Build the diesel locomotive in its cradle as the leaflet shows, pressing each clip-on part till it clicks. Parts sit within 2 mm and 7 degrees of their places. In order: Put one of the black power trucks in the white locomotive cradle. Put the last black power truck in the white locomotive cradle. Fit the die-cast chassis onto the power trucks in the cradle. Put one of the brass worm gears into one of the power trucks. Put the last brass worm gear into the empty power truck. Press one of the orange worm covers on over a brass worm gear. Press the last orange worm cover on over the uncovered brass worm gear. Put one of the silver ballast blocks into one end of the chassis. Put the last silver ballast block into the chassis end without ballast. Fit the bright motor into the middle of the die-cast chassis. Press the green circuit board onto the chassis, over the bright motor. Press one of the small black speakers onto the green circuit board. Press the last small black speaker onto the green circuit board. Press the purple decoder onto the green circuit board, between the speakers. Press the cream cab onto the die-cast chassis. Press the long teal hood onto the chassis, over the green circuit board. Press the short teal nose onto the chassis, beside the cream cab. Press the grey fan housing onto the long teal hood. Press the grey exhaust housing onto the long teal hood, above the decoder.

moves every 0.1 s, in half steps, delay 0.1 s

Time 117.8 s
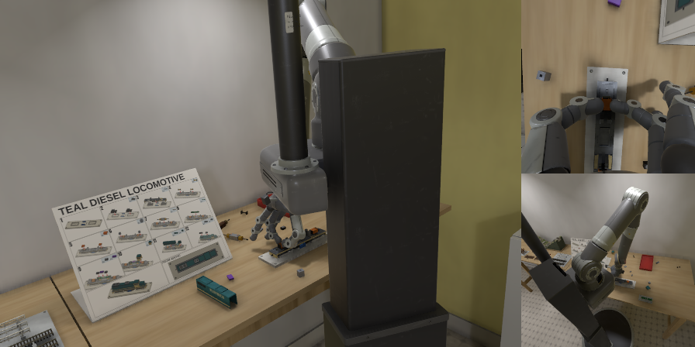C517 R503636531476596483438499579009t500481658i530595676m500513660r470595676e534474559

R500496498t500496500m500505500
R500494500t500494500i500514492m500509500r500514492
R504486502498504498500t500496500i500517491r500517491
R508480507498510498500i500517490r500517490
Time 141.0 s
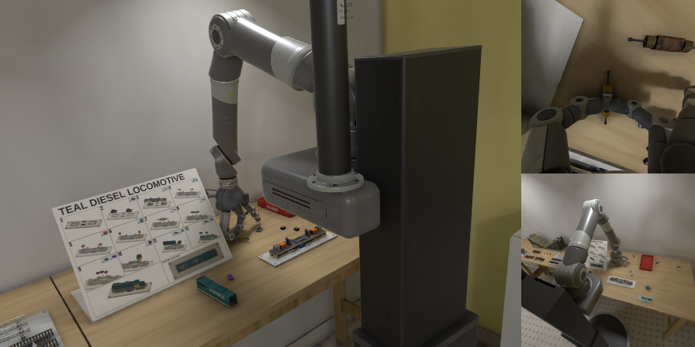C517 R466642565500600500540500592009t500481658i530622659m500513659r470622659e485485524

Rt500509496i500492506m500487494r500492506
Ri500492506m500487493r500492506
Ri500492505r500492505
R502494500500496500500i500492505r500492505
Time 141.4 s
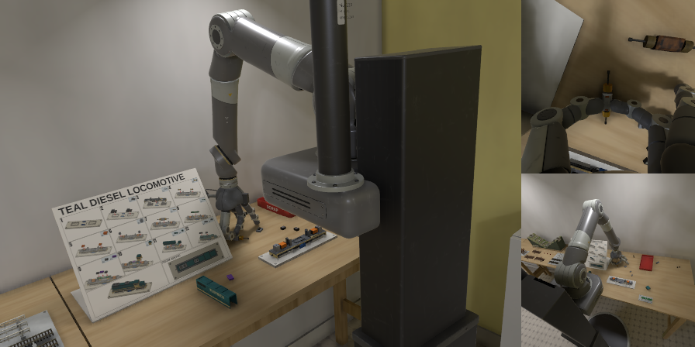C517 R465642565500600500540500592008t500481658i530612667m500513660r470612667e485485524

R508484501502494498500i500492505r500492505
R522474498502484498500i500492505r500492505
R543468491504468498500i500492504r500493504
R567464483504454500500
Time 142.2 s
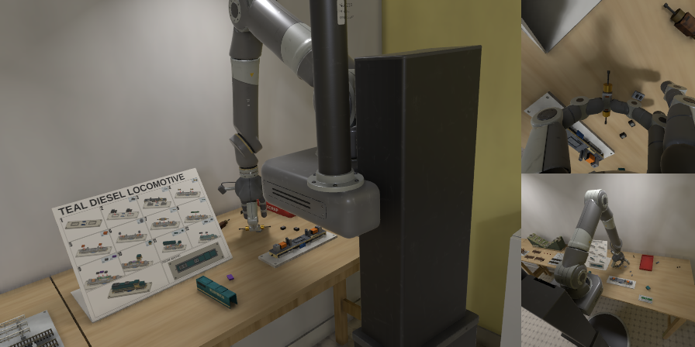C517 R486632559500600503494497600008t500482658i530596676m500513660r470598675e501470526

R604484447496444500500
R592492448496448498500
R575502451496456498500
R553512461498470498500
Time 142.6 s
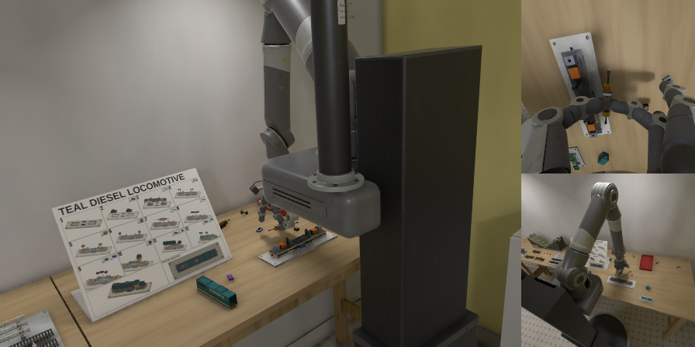C517 R508629547499600501452499588008t500482658i530595676m500513660r470598675e519463528

R532518474498482498500
R515514485498492498500
hold
R500500500500500498500
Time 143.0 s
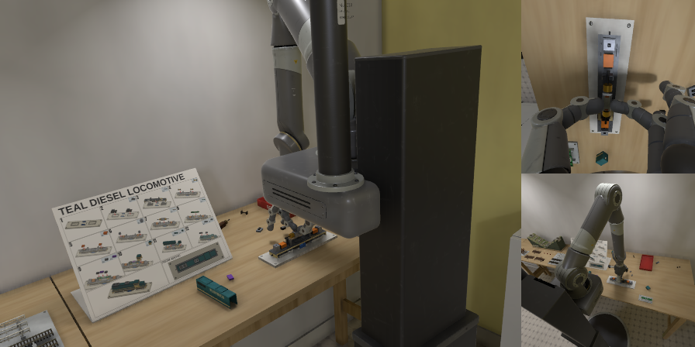C517 R517632541500600499438500579008t500482658i530595676m500513660r470598675e522464531

hold
hold
R500500500
R500506500
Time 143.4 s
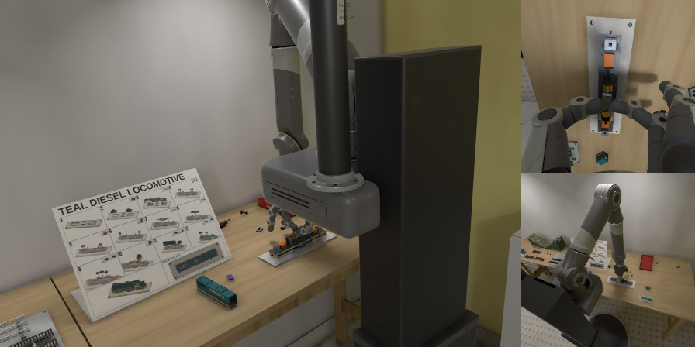C517 R517632541500600499438501579008t500482658i530595676m500513660r470598675e521464530

R500512500498500500500
R500514500
R500514500
R498514498
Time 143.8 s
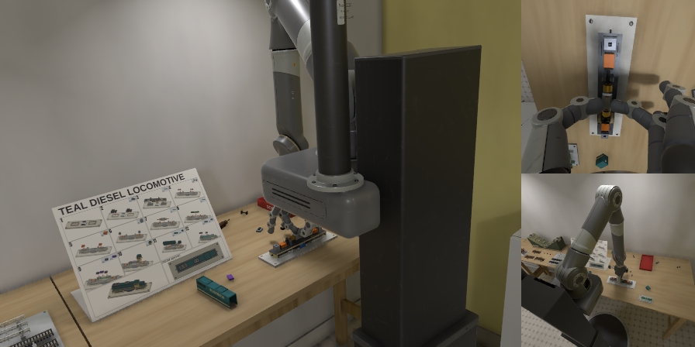C517 R517634541500600498438502579008t500482658i530595676m500513660r470598675e520466532

R498514500
hold
R500508500
R500506500
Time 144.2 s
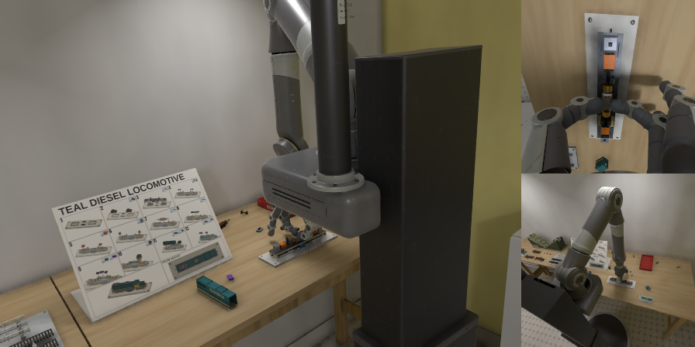C517 R517636541501600498438502579009t500481658i530595676m500513659r470598675e519468533

R500502500
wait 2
R500502500t500504498m500493497
R500500500t500499500m500499500
Rt500498500m500501500
R500498500t500497500m500503500
R500496500t500496500m500505500
R500492500i500510495m500506500r500509495
R502484500500498500500i500519489r500515491
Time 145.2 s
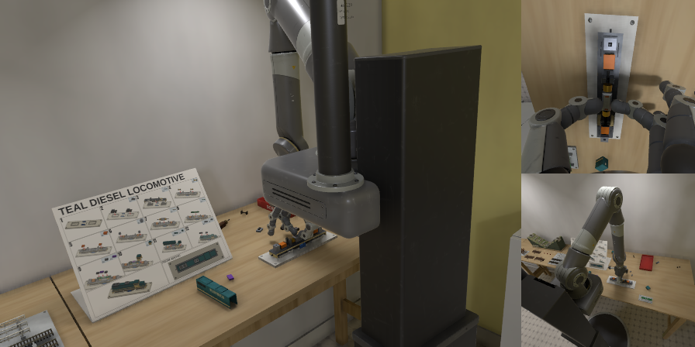C517 R516635541500600498438502579014t500479658i530595676m500516660r470598675e520468533

R504476500500494500500i500520488r500520487
R512478503500482500500i500518488
R520484505500468502500i500511492m500501500r500510492
R530490508498452502500i500507494r500506494
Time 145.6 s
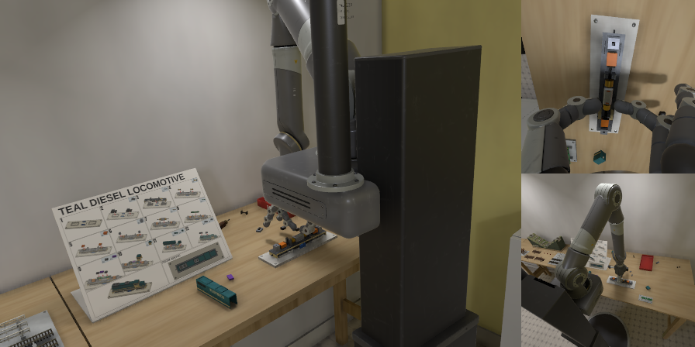C517 R518631541501600499433501574019t500477658i530616664m500520660r470618663e522464530

R540492509496442502500i500504496r500505496
R545496511496434502500
R551498514496430502500
R551498514496428502500r500504496
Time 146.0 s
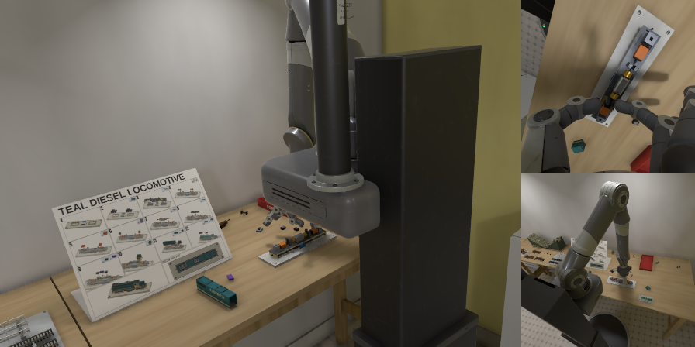C517 R526629543500600497408501539020t500477658i530624658m500520660r470621660e534462531

R551500514496428502500i500501500
R553502512496430500500r500504497
R553502512496430500500r500505496
R553502514496430500500r500503497
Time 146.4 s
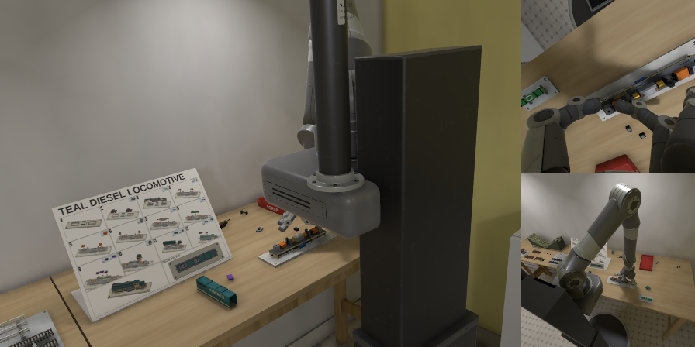C517 R537629546502600494401501484021t500477658i530625656m500520660r470622659e550464533

R555502514498430498500
R555502514498428498500
R553504512496428496500r500503498
R555504512496428496500
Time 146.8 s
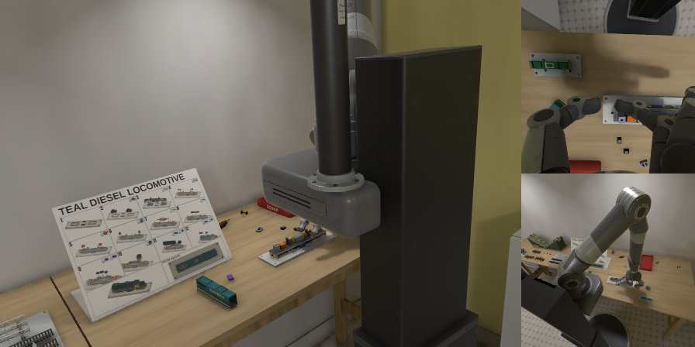C517 R550630549506600494425500434021t500477658i530625657m500520660r470622659e562466532

R555504514498428496500r500502498
R553506514500430496500
R551506512500430496500
R551506510500428496500
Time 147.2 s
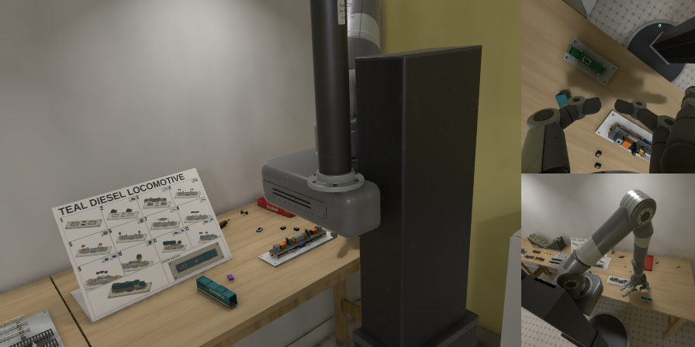C517 R562631552511599497471500404021t500477658i530625657m500520660r470625656e567467531

R551508512500428496500e504502502
R549510511500430494500e500506504
R545510509500434494500e500506504
R538512507502442496500
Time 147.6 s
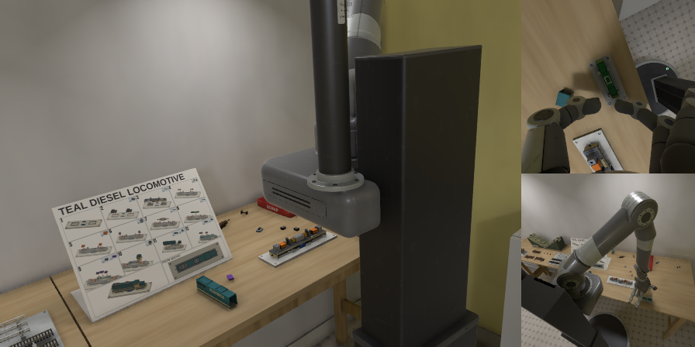C517 R573633555514599504526500403021t500477658i530625657m500520660r470625656e569468532

R530514506502454498500
R520518505502470498500
R510520505502482498500
R504512502
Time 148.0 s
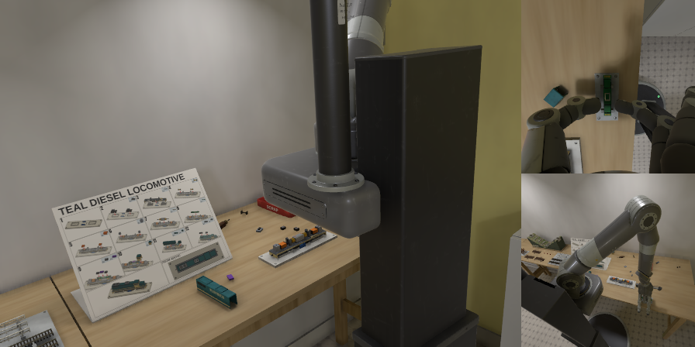C517 R580636556514599510559500419021t500477658i530625657m500520660r470625656e573471532

hold
R500500500500500500500
hold
hold
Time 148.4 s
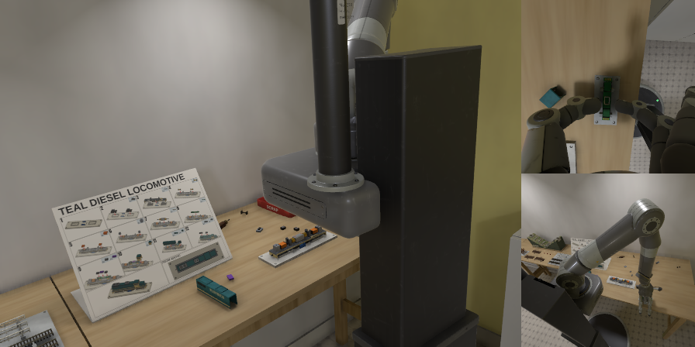C517 R581638556514598511562500421021t500477658i530625657m500520660r470625656e576472532

R500508500t500504500m500496500
R498516500t500505500m500495500
R498516500t500505500
R500512500t500504500m500495500
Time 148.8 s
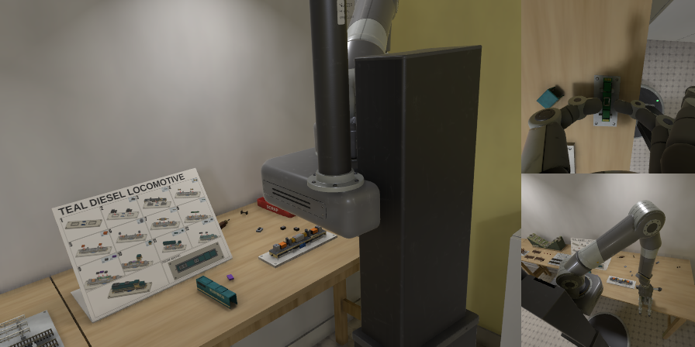C517 R580640556514599511562500421015t500479658i530625657m500518660r470625656e577474533

Rt500503500m500495500
Rt500504500m500495500
Rt500499500m500499500
Rt500501498i500499501m500497498r500498502
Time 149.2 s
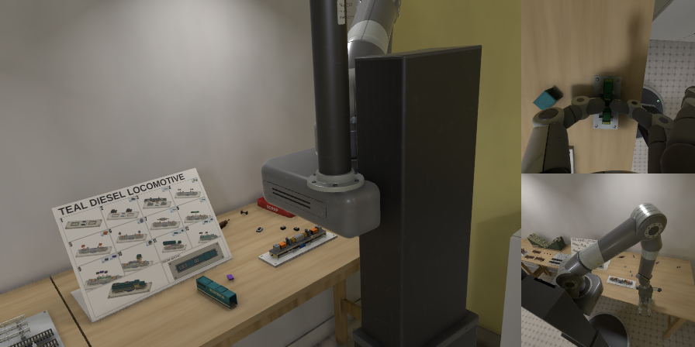C517 R580641556514598511562500421008t500483659i530625657m500513660r470625656e578476533

Rt500503497i500495504m500493496r500493506
Rt500506496i500492507m500491494r500493506
Ri500493506m500491495r500492506
Rt500507497i500492506m500490495r500492506
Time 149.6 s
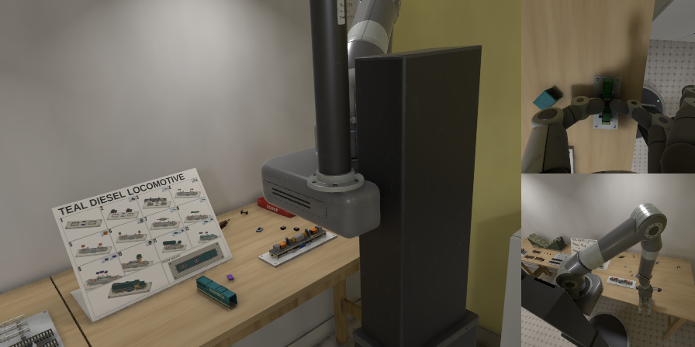C517 R580641556514598511562500421008t500482658i530620661m500513660r470620661e578476533

Ri500491506r500492506
Ri500492505r500492505
R500498500i500492505r500492505
R498486500i500492505r500492505
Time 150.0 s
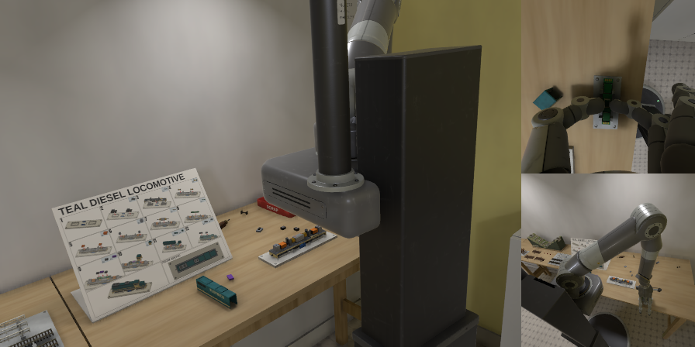C517 R580641556514598511562500421007t500482658i530610668m500513660r470610668e578476533

R494474498i500492505r500492505
R476468494i500494503r500492504
R453466489502500500500
R425468483i500497501
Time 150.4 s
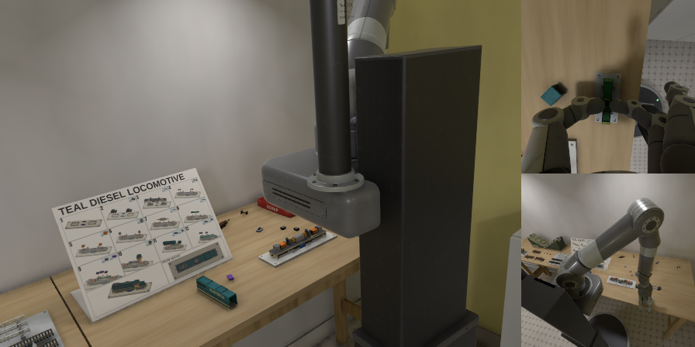C517 R578637556514598511562500421007t500482659i530601674m500513660r470600674e575471532

R405472476502500502500i500496502r500496501e472476492
R392476473e470484498
R388480472502500502500e462490505
R386486472502500502500e453496513
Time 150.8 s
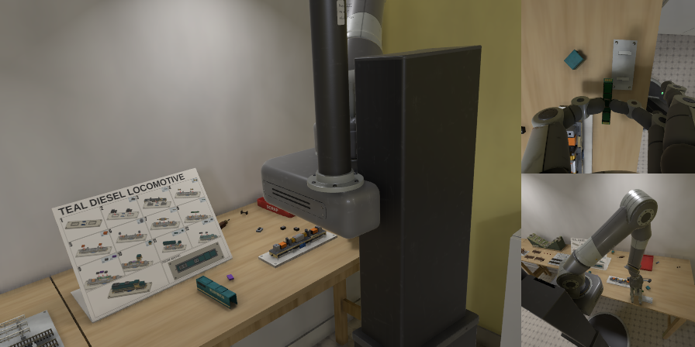C517 R558630551513598512562502421007t500482659i530597676m500513660r470595676e569466530

R384490472502500502500e449502517
R388494470502498502500
R396498473502498502500
R415504478502500502500
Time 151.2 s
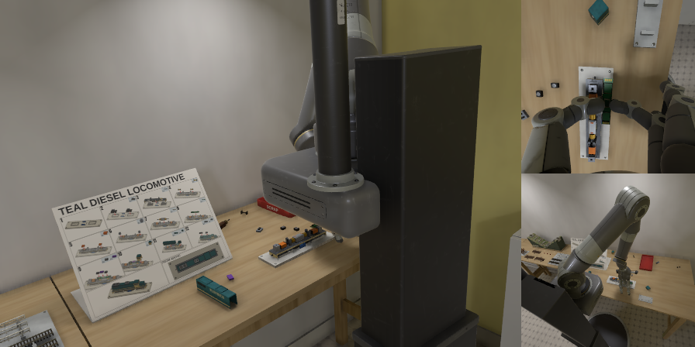C517 R533627544512598514562504421007t500482659i530596676m500513660r470594676e557466533

R435510484
R459518491500500502500e485528521
R480522497
R494514500
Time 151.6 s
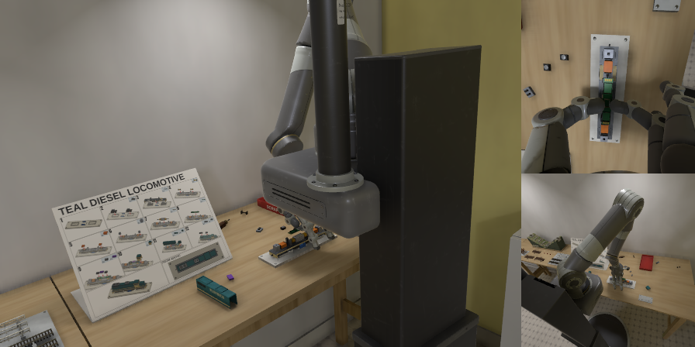C517 R518630541511598515562505421007t500482659i530596676m500513660r470594676e548471538

R498504500
hold
R500500498
hold
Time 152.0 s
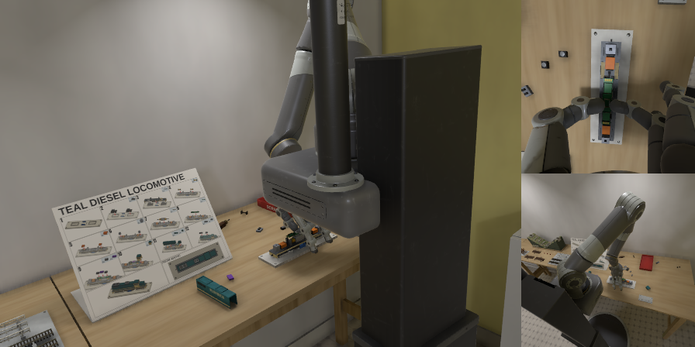C517 R517631540510598515562506421007t500482659i530596676m500513660r470594676e548473539

R502504500
R502510500
R500512500502500500500
R500512500
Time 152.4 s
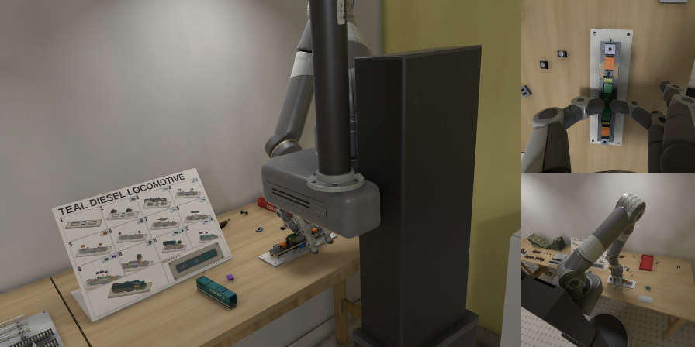C517 R518633540510598515562506421007t500482659i530596676m500513660r470594676e548474540

R500514500
R500516500
R500514502
hold
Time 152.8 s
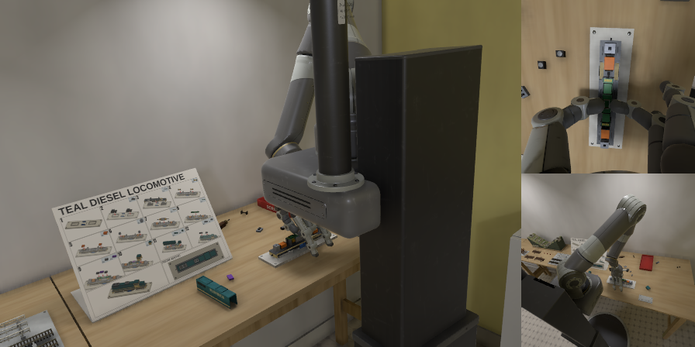C517 R517634540510598516562507422008t500482658i530596676m500513659r470594676e548476541

R500504500
R500498500
R500498500
R500498500
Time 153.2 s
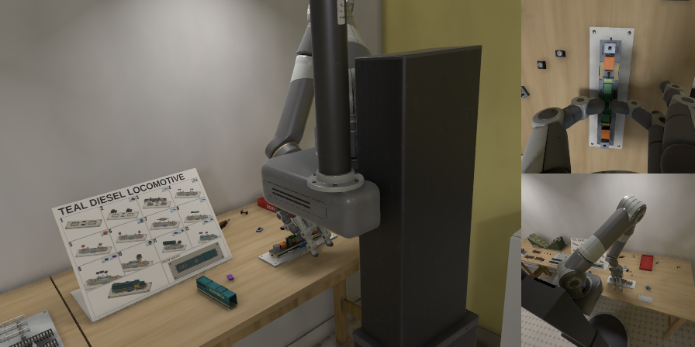C517 R517634540510598516562506421007t500482659i530596676m500513660r470594676e548476541

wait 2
R500498500t500503498m500495498
R500496500t500499500m500499500
R500494502t500498500m500502500
R500494500t500497500m500503500
R500494500t500496500m500504500
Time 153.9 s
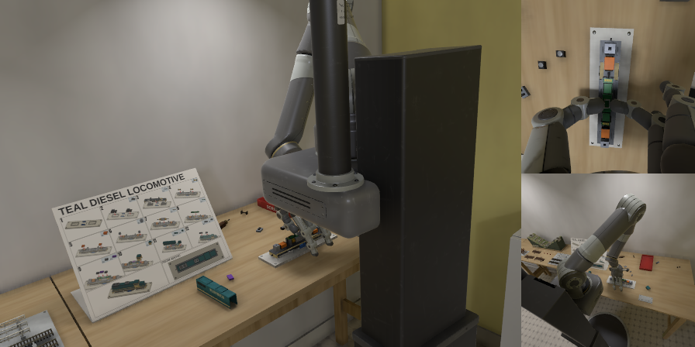C517 R517633540510598516562506421008t500482659i530596676m500513660r470594676e548475540

R500492500t500494500i500511494m500507500r500511495
R500482500t500496499i500517490r500520489
R500470502500502500500i500518489
R501460508498512500500i500516489m500502500r500515490
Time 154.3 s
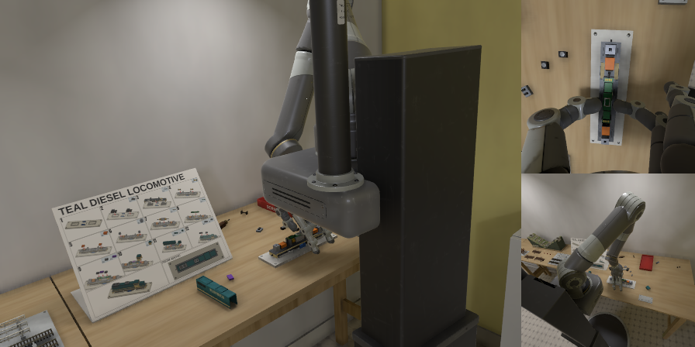C517 R517631540510598516562506422020t500477659i530605671m500520660r470604671e548472539

R501458516496524502500i500513490r500511492e512460471
R500468526496538504500r500509493e521476479
R500480536496552506500i500505496r500506495e527492492
R499492546496562506500r500504497e532510504
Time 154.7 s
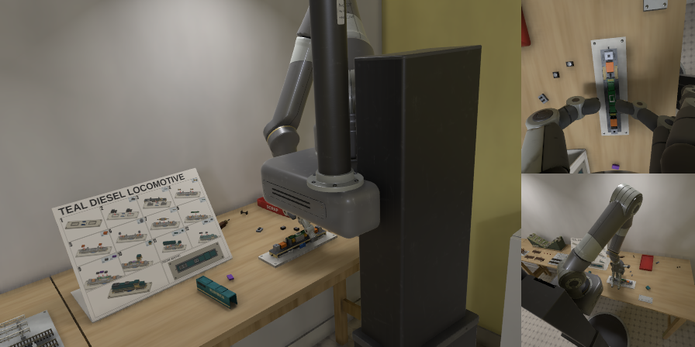C517 R518623544511599512547506412022t500476658i530622659m500521660r470621660e550464533

R500500554495568508500i500501499
R502506556495572508500
R502510558497572508500
R500518556499570510500t500501500i500503497
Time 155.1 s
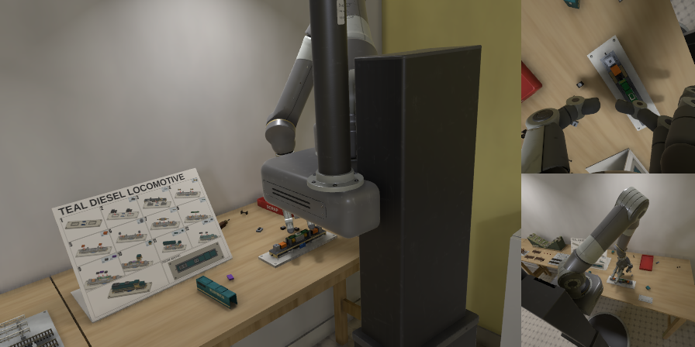C517 R517622555510599503496504400023t500476658i530623659m500522660r470625657e557468535

R500524556501570510500e531538518
R500530552501568508500e525542520
R501538544501562508500
R500548534504550506500
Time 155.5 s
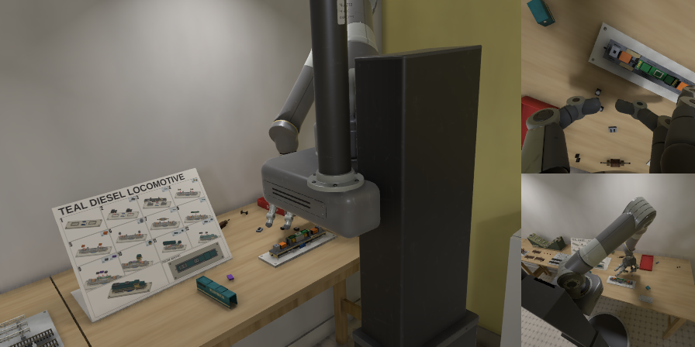C517 R517627567504600499445501417022t500476658i530622659m500522660r470625657e563477539

R500552524504536504500
R499546512504520502500
R502536504502508502500
R500520502
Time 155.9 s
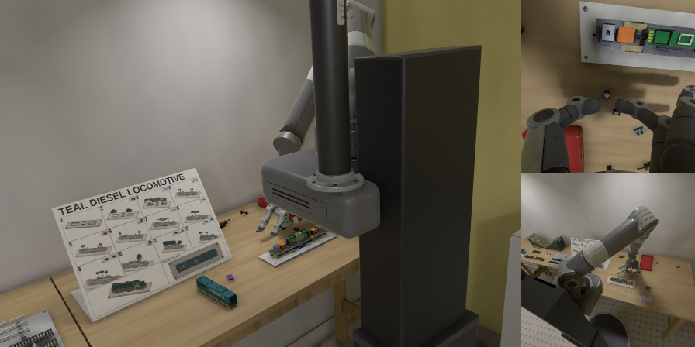C517 R517638572500600500423500437022t500476658i530622659m500522660r470625657e562486544

hold
hold
hold
R500508498t500505500i500502498m500495500
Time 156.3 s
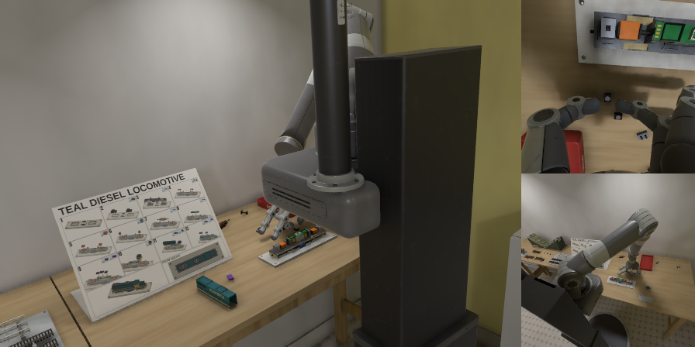C517 R517641573500600500422500437022t500476658i530622659m500522660r470625657e562488545

R500518498500500498500
R500518500m500495500
R500512500t500504500i500503497m500495500
Rm500495500
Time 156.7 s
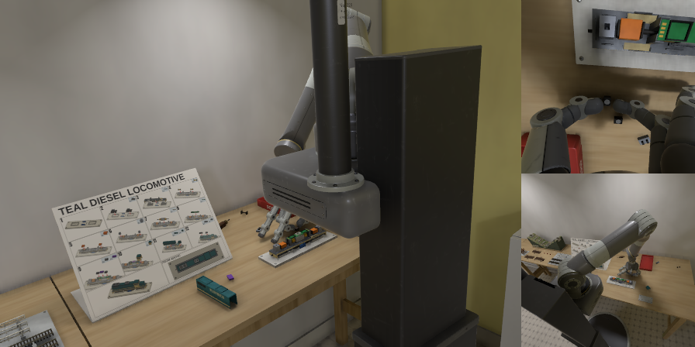C517 R517643573500600500422500437013t500481658i530621660m500517660r470625657e560490546

Rt500503500m500495500
Rt500504500m500495500
Rt500499500m500498500
Rt500501498i500503497m500496497
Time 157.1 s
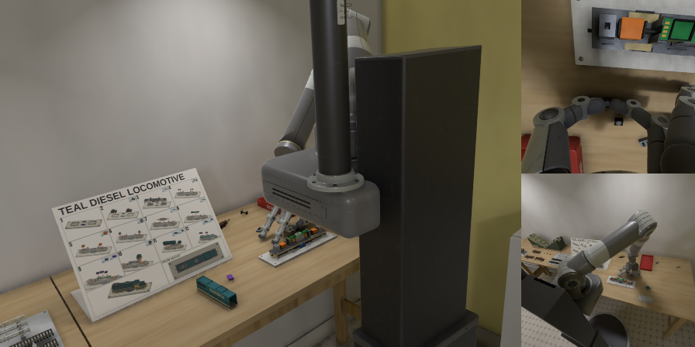C517 R517644573500600500422500437005t500484659i530621661m500512661r470625657e560490546

Rt500502498i500500499m500495497r500497503
Rt500504498i500499501m500495497r500495504
Ri500498501m500495497r500494505
Rt500505498i500498501m500494497r500493505
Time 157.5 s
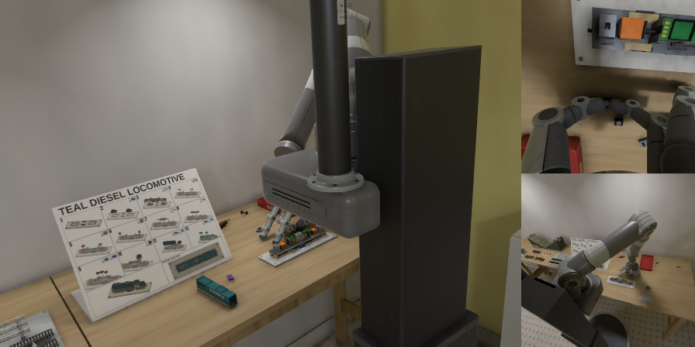C517 R517644573500600500422500437005t500483658i530617663m500511660r470620661e560490546

Ri500497502m500493496r500492506
R500498500t500506497i500492505m500492496r500492506
R500484498500504500500i500492505m500491496r500492505
R500470496500510500500t500507497i500492505m500490495r500492505e511476489
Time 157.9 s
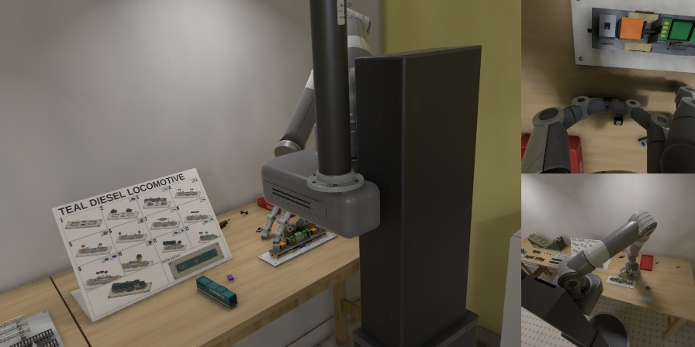C517 R517643572500600500422500437004t500483658i530612667m500511660r470613667e560490546

R501462486500524500500i500492505r500492505e509466485
R504458476500542500500t500507496i500492505r500492505e499456480
R504460466500558498500i500492505r500492505e492452477
R505464456500568498500i500493504e486452477
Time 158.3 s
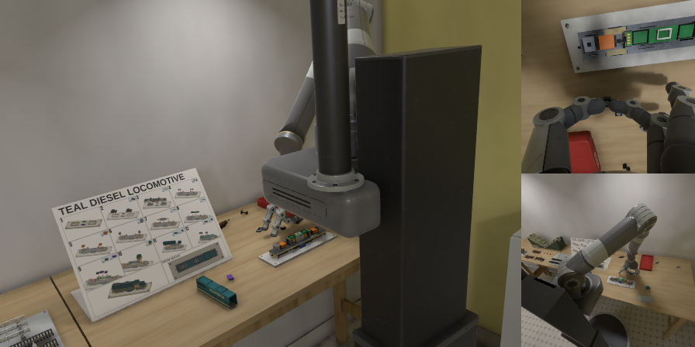C517 R518635569500600500409501458004t500484658i530602673m500511661r470602673e561482543

R505470452500574498500e481454479
R507474450500576498500
R507480450498576500500
R507484450498576500500
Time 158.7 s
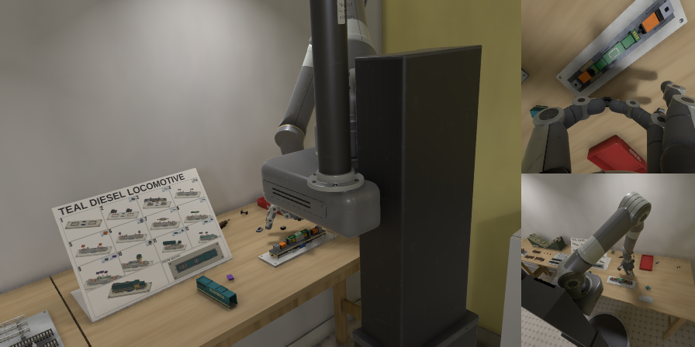C517 R519628558502600501401502513004t500484658i530597676m500511661r470598675e557472537

R509492453498576498500
R505496454498572498500e477480488
R505502462498560500500e482490495
R506508472498546500500e480498501
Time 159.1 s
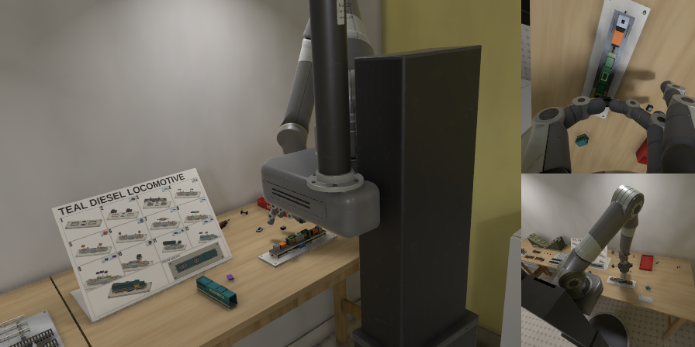C517 R521627548502600499423503564004t500484658i530597676m500511661r470598675e551465534

R503516484498530500500e480508507
R501522492498516500500e481514511
R500516496498508500500e489510509
R500506498500502500500e496504504
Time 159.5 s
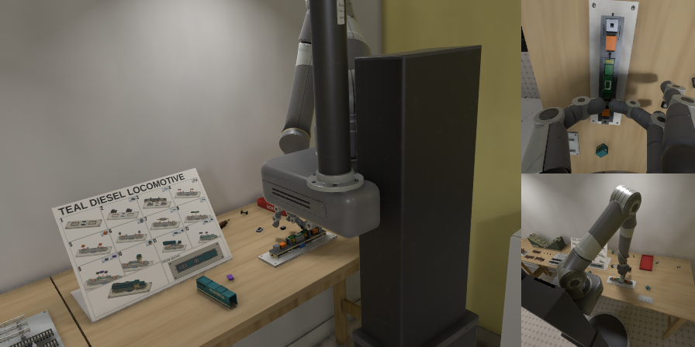C517 R521630545502600497438504578004t500484658i530597676m500511661r470598675e546466535

hold
hold
R500504500
R500508500502502500500
